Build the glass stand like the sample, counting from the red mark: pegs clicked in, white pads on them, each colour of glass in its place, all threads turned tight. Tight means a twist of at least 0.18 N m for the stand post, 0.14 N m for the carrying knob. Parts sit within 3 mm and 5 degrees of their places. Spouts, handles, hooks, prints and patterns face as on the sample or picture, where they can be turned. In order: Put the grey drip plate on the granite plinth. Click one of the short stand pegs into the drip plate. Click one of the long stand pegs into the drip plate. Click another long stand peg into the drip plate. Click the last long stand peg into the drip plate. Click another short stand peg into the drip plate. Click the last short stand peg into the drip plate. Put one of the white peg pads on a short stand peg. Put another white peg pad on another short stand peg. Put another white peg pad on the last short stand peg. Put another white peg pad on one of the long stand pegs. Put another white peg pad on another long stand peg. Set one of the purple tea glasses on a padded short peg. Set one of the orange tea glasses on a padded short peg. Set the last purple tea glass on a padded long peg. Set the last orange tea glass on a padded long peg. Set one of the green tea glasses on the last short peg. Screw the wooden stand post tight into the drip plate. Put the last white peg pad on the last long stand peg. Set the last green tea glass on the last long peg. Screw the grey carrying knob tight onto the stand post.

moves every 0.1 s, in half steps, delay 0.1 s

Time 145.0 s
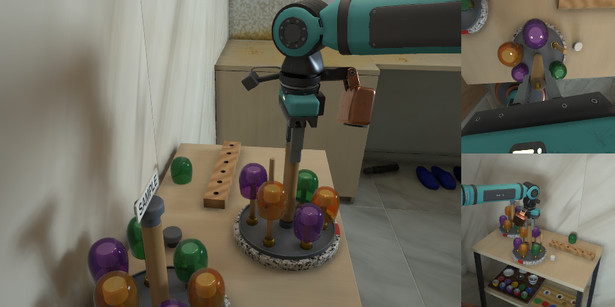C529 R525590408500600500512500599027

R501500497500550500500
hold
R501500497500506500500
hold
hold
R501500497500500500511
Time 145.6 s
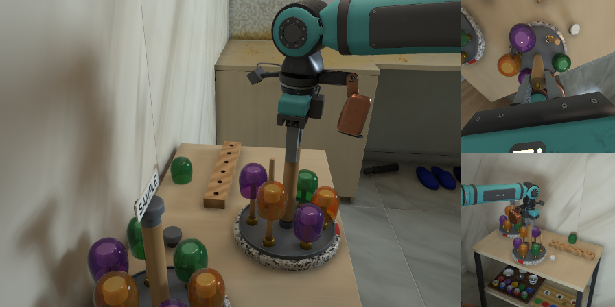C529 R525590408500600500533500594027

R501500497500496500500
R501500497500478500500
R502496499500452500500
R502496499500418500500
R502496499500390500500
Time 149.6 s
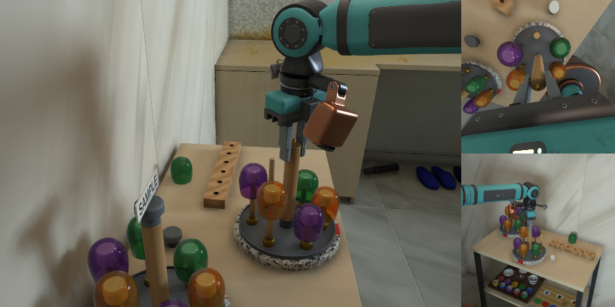C529 R525591408500600500591500541027

R501498497500634500500
R501498497500634500500
R501498497500634500500
R501498497500634500500
R501498497500634500500
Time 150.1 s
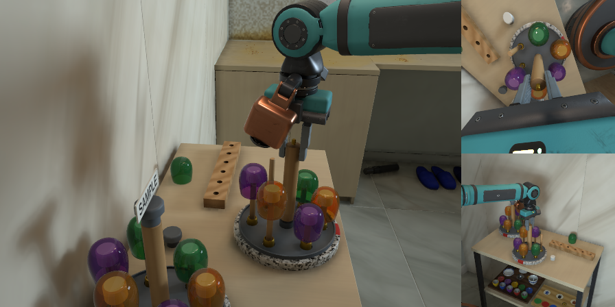C529 R525591408500600500576500435027

R500498496500634500500
R500498496500634500500
R501498497500634500500
R501498497500634500500
R501498497500634500500
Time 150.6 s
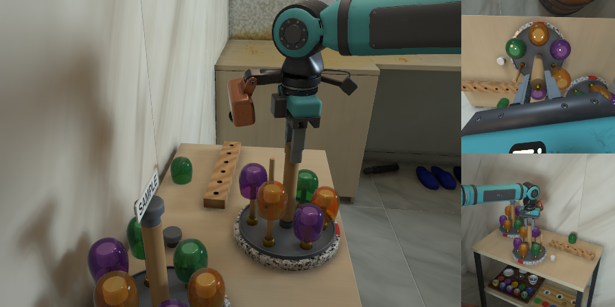C529 R525591408500600500483500402027

R501498497500636500500
R501498497500636500500
R501498497500634500500
R501496497500634500500
R501496497500634500500
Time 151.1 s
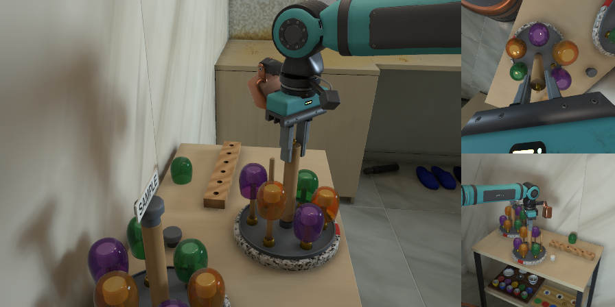C529 R525591408500600500406500465027

R501496497500634500500
R501496497500634500500
R502496499500634500500
R502496499500634500500
R502496499500634500500
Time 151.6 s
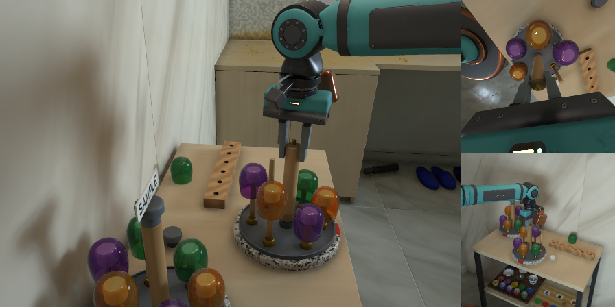C529 R525591408500600500417500556027

R502496499500632500500
R502496499500632500500
R501496497500628500500
R501496497500610500500
R501496497500584500500
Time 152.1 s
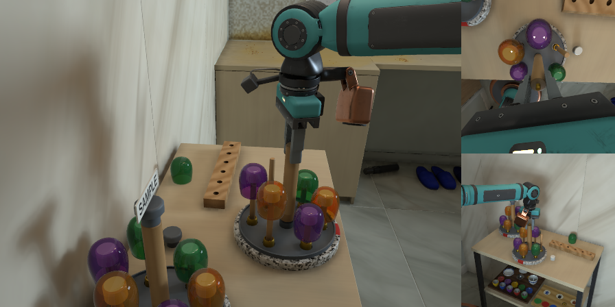C529 R525591408500600500512500599027

R502496496500550500500
hold
hold
hold
R502496496500500500511
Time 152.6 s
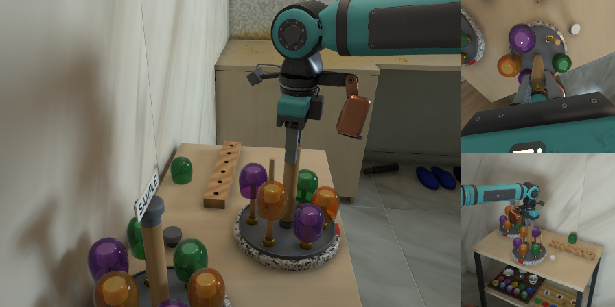C529 R525591408500600500534500594027

R502496496500496500500
R501496497500476500500
R502498499500450500500
R502498499500416500500
R502498499500390500500
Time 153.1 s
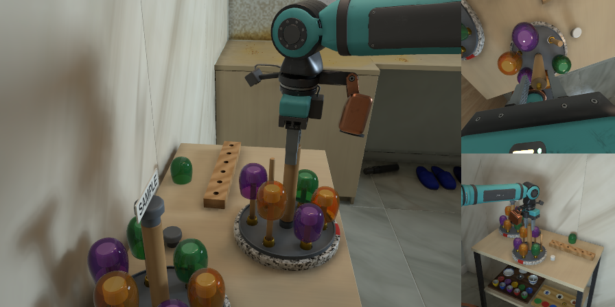C529 R525591408500600500508500600038

R502498499500372500500
R502498499500368500500
R503498498500366500500
R503496498501368502500
R502498499501368502500
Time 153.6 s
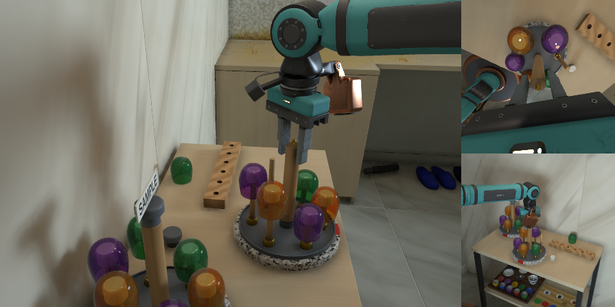C529 R525591408500600500419500559038

R502498499501368502500
R502498499500366500500
R502496499500366500500
R502496499500366500500
R502498496501368502500
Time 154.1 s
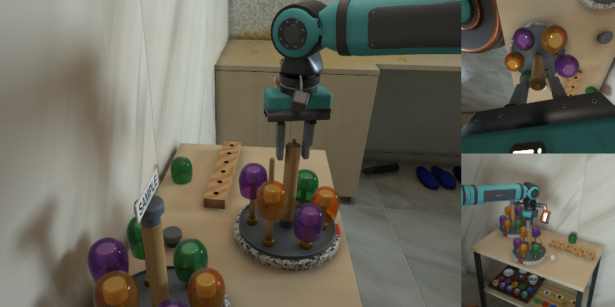C529 R525591408500600500408500460038

R502498496501368502500
R503498498500368500500
R502496499500366500500
R502498499500366500500
R502498499500368500500
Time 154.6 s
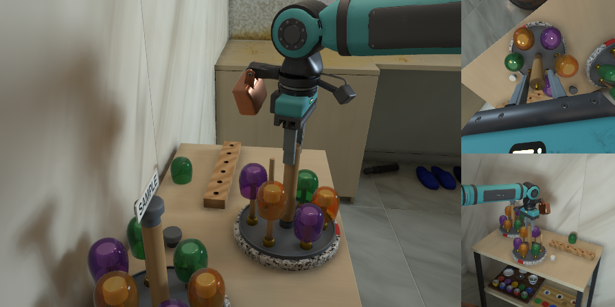C529 R525591408500600500478500402038

R502498499500368500500
R502496499498368501500
R502496499498366501500
R502498499500368500500
R502498499500368500500
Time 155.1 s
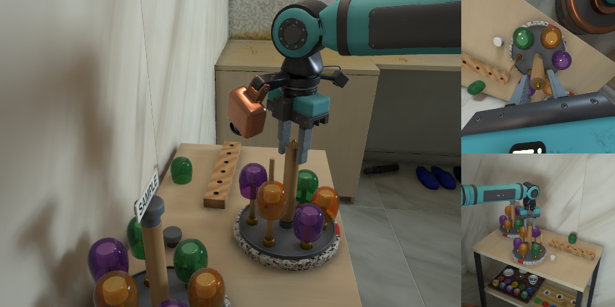C529 R525591408500600500580500439038

R502498499500368500500
R502496499500366500500
R502498499500366500500
R502498496500370500500
R502498496500390500500
